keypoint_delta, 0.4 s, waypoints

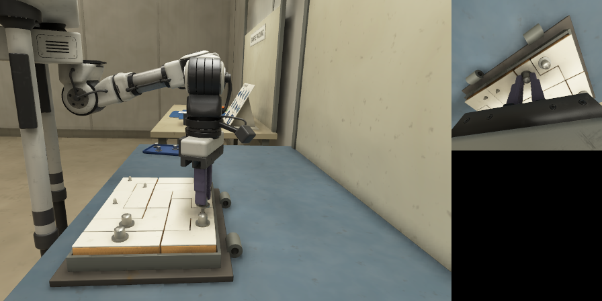R -36 228 530, 0 100 0, -26 0 -96, 16. Base. Camera 316, 1 25 97, 100 -3 0

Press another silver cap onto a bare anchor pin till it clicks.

R500509500495499484503499514 B500500500
